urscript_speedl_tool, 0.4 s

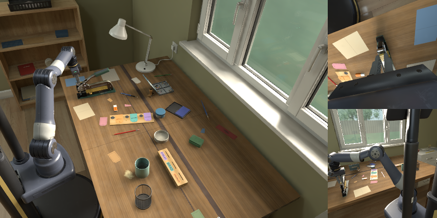R -535 1032 1430, 10 99 4, -43 1 90, 12. Base. Camera 1929, 4 66 75, 100 -5 0

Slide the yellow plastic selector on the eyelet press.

speedl(in_tool([0.004, 0.000, 0.000, 0.00, 0.00, 0.00]), a=5)
rq_move(238)
set_base([0.000, 0.000, 0.000])
